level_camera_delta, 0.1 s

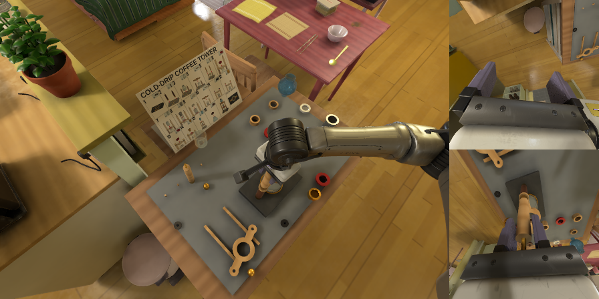R 124 559 211, 0 100 0, -62 0 79, 29. L -525 269 -22, 0 100 0, 97 0 25, 94. Base. Head -15 63. Camera 839, 0 89 45, 100 0 0

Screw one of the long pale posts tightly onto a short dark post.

R500500500500446500500 B500500500 E501500
